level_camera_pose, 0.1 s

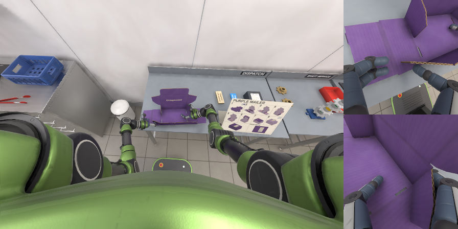R 117 912 494, -64 51 58, 49 -32 81, 76, tips 0 -47 145, 12 46 147, -12 46 147. L -171 908 381, 40 77 50, 90 -21 -39, 45, tips 0 32 129, 12 -31 131, -12 -30 131. Base. Camera 944, 0 90 44, 100 0 0
R529728374436551558549468581076t500500500i500500500m500500500 L457727345540577550590479461045t500500500i500500500m500500500 B500500500

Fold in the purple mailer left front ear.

R529730373437551559548466581073t500499500i500494500m500499500 L462726354541577550589478460045
